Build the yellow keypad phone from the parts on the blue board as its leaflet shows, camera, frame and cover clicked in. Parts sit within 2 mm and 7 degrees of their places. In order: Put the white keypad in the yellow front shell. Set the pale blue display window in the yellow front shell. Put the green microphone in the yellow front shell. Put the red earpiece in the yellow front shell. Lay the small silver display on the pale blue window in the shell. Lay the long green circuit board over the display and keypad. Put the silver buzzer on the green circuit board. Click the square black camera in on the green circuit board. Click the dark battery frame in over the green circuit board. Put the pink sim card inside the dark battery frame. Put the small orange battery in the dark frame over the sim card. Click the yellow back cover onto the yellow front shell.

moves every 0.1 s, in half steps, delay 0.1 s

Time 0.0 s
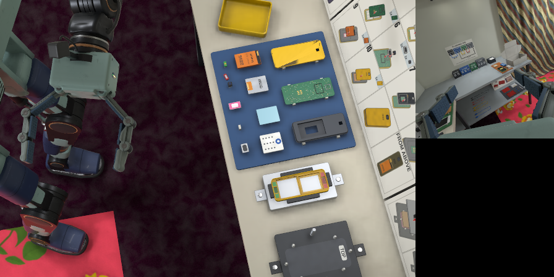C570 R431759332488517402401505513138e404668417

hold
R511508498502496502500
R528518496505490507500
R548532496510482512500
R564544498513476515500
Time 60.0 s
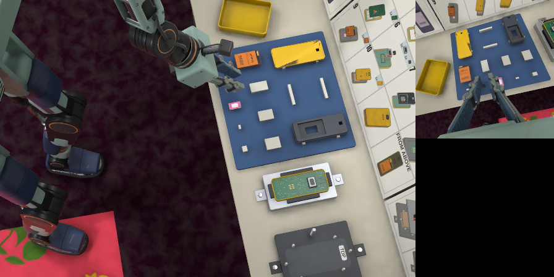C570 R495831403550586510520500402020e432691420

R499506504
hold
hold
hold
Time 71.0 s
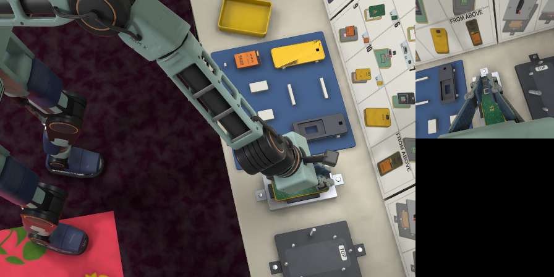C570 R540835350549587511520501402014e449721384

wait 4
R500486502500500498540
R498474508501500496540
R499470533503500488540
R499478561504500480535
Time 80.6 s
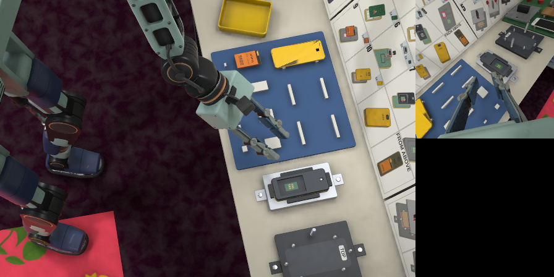C570 R514825366560574470455501411037e438697415

R478500534503536507500
R478502536503534507500
R478504534503534505500
R476504534503536505500
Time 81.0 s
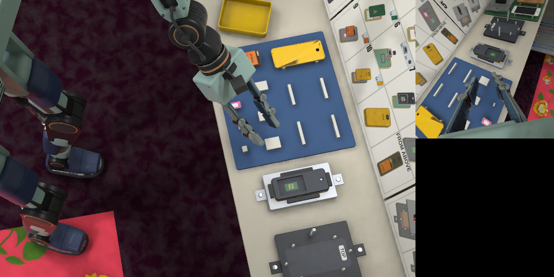C570 R510825373549578460436501423037e433701434

R478504536503536505500
R478504536503536505500e474548574
R476506534503536503500e475550566
R476508536505536503500e480546553
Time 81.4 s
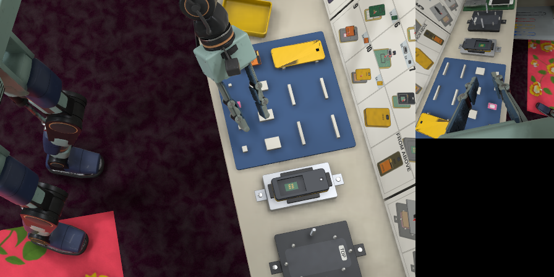C570 R504826381533581451416500445037e428709450

R476512536505534503500e485540540
R478514536505534503500
R479518530503532503500
R482520525503526503500
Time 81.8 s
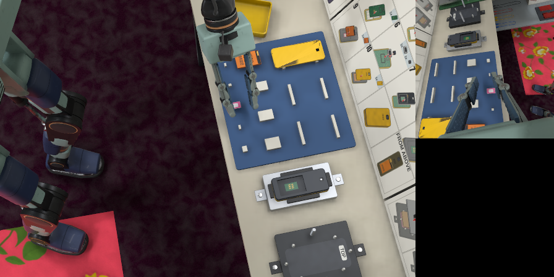C570 R499828389518583448405501469037e424717460

R488522520504518501500
R493520513502512500500
R495514505
R500504502502502500500
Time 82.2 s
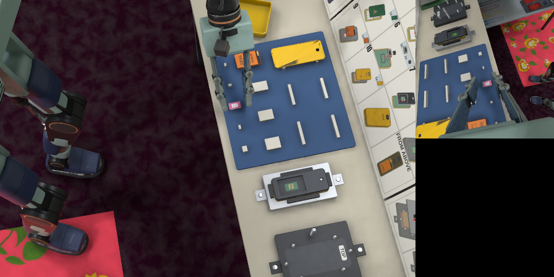C570 R497833393511585448402500481037e424723462

hold
R500500500
hold
hold
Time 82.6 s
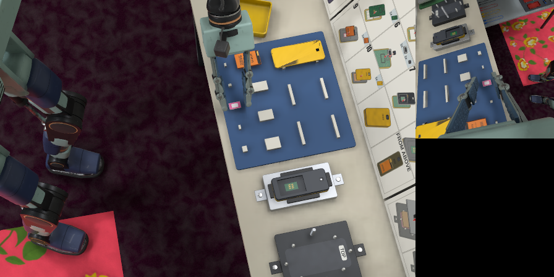C570 R497833393510585448402500482037e425723462

R500510500500498500500
R498520500
R498522498
R500516498
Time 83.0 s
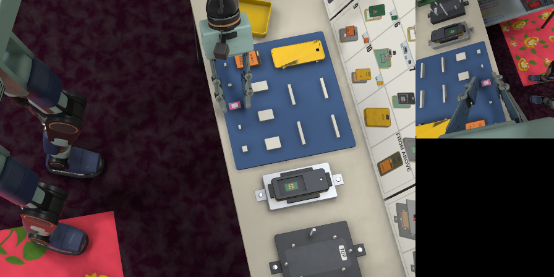C570 R496836393510585448402500481037e425724461

R500510500
hold
hold
R500500500500500500485
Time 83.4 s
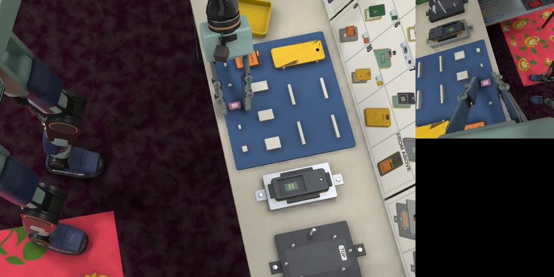C570 R496838393510585448402500481037e426726461

hold
hold
hold
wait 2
R500486500e495498505
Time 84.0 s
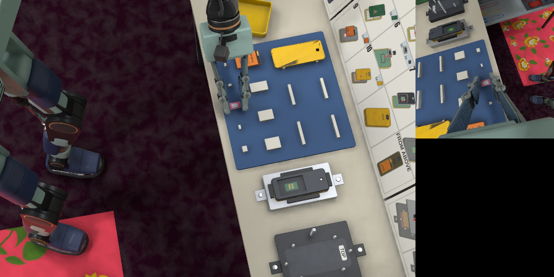C570 R496838393510585448402500481025e426726461

R503472497
R507462485
R517458471
R531460450
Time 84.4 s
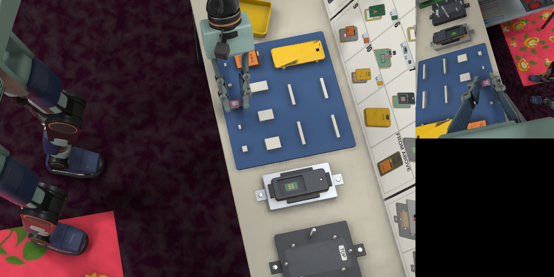C570 R497833391511585448402500481025e425723461

R544468430
R548478418
R550486419e545508442
R551492417e546516440
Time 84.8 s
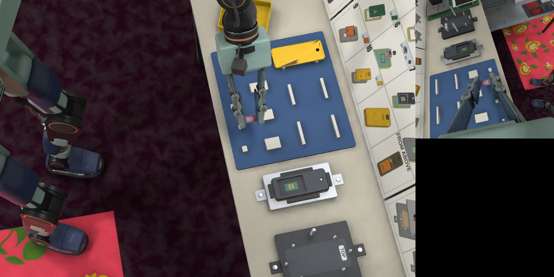C570 R504826380510585448402500481025e433720451

R551496417e544520438
R548504418
R548510420
R544516430
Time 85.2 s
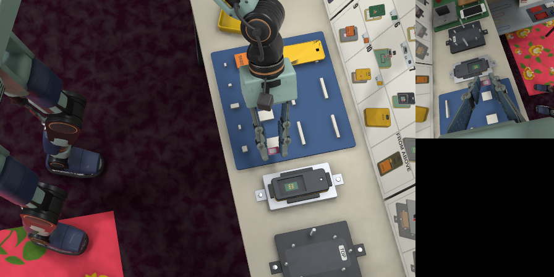C570 R516825360510585448402499481025e443725437

R535520444
R522522464
R512520480
R506516493
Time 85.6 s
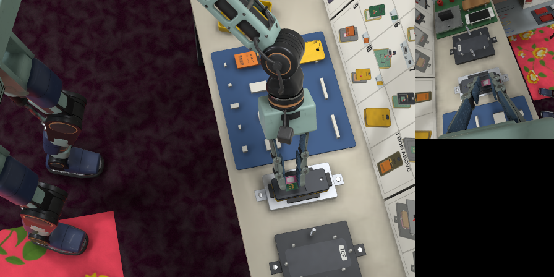C570 R523828348510585448402499481025e449731425

R502510498
R500506500
R500504500
R500504500
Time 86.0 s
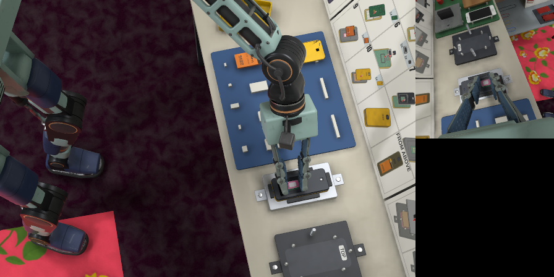C570 R524831347510585448402500481025e450733424

hold
hold
hold
R500504502500498502500
R499510504
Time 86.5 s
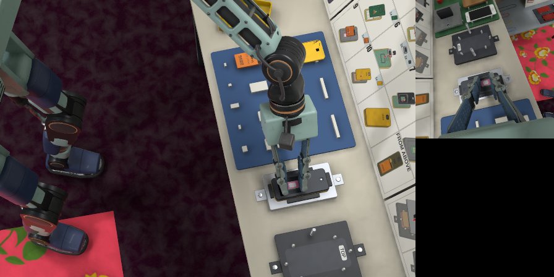C570 R524832346510585448402500481025e450733424

R499512504
R500510502
R500506500
R500504500
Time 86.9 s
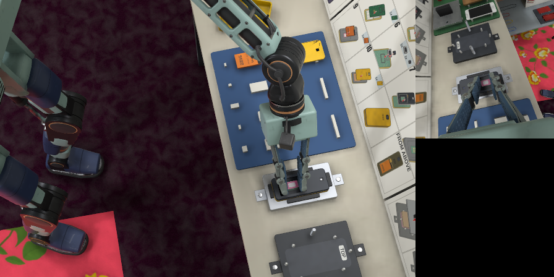C570 R524834347510585448402499480025e450734424

R500502500
hold
hold
R500500500500500500510
R500500500500500500503
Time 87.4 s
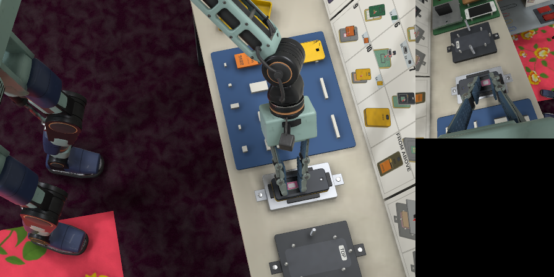C570 R524835347510585448402499480025e450735424

hold
hold
hold
hold
R499486504500498500517e495494511
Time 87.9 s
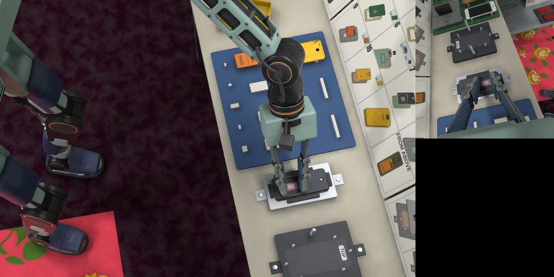C570 R524835347510585448402499480028e450735424

R498470510500494500500
R492466527498484500500
R486472544496472499500
R481478557494466499500
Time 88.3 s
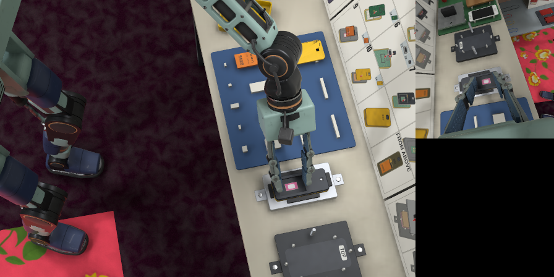C570 R524830350513585449403500474045e448730427

R481484559494464499500
R483490558496462499500
R483494558497462497500
R481494559497464497500
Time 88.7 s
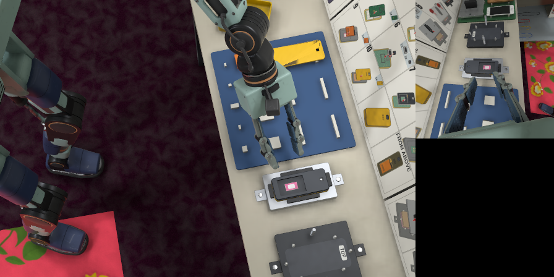C570 R520826360527582450412500452045e441716436

R481496561497464497500
R483498560497464497500
R483500558497464497500
R483500560498462498500
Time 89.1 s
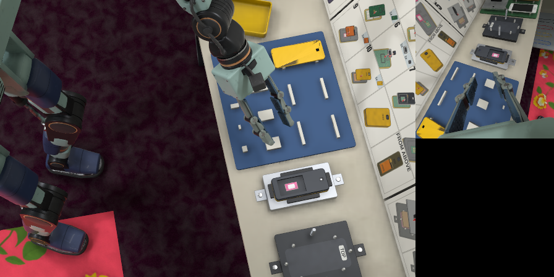C570 R516825373542580457429500430045e434705437

R483500562498462498500
R483502560499464496500
R483504560499462496500e491478486
R483504560499462496500
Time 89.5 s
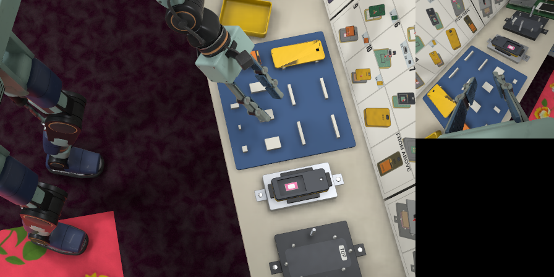C570 R512825388556577470454499411045e431697434

R480508563501462496500
R481508561501462496500
R481510559501462496500
R481512559499462494500
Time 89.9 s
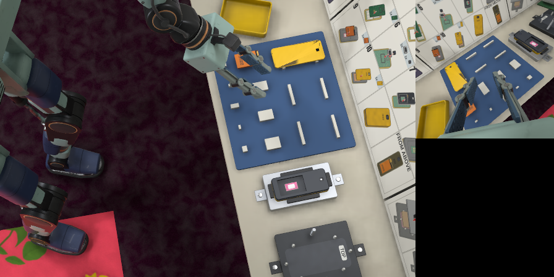C570 R508826401565575487481500402045e430694432

R483514558501464494500
R484520554501466496500e511520505
R486522544501472496500e511526517
R488524534500478498500e511528517
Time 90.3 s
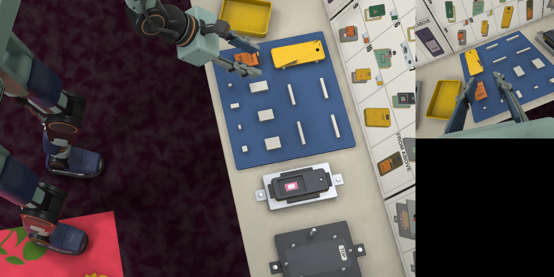C570 R504829414569572505507500400045e431696432

R493524523502486498500
R497516512
R499506504500498500500
hold
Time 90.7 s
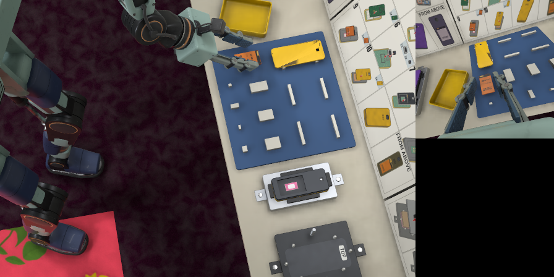C570 R502834419569571513519500402045e433701434

hold
hold
R500508498
R499516496500498498485
R499514496
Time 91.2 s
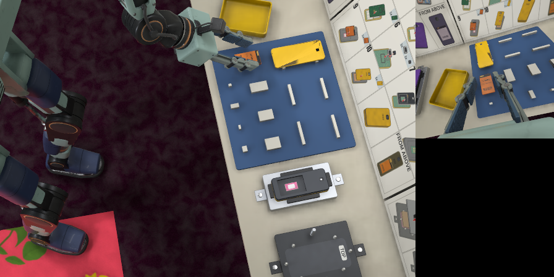C570 R502834419569571513519500402045e434702435

R500504498
hold
hold
hold
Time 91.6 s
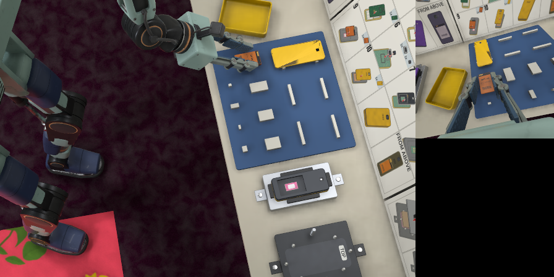C570 R502836418569571514520500402033e435704435

R500486498
R502470490
R509458467
R517456440
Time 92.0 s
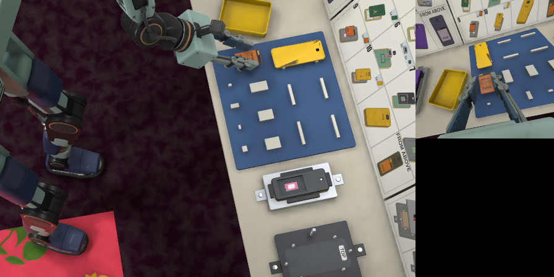C570 R503832417569571514520500402033e434701434

R524466417
R527476406
R528484402
R528488400
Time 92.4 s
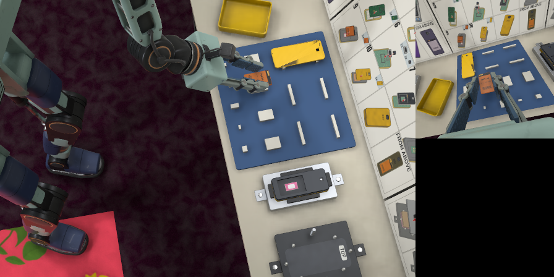C570 R507825402569571514520500402033e435696421

R528492398
R528496398
R528500398
R528504400
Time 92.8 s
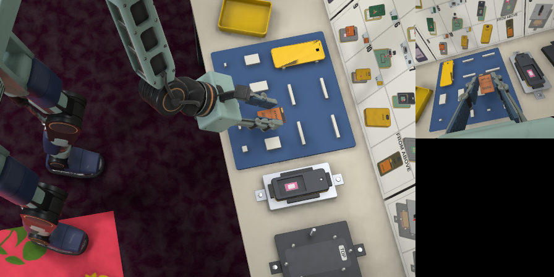C570 R514824377569571514520500402033e439697405

R528508400
R526512401
R523518413
R519522430498500500500
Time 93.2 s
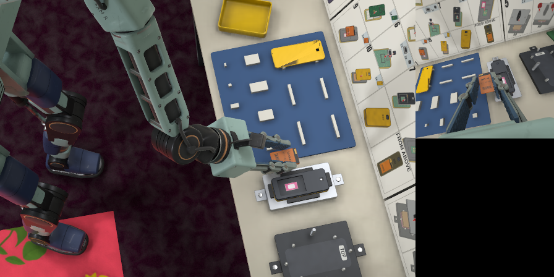C570 R519825358569571515520500402033e443704391

R515524452
R508520473
R503514488
R500510498500500500500
